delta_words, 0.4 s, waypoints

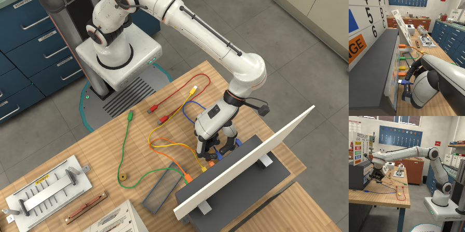R 106 887 249, 19 86 -47, -96 5 -29, 0, tips 22 52 154, 28 81 158, 9 64 89, -14 61 79, -32 59 72. Base. Camera 955, -4 91 41, 100 4 0

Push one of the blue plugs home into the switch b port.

R right 2 near 2 tipaway 0t504513494i500485492m500500499r500500500l501500500 B500500500
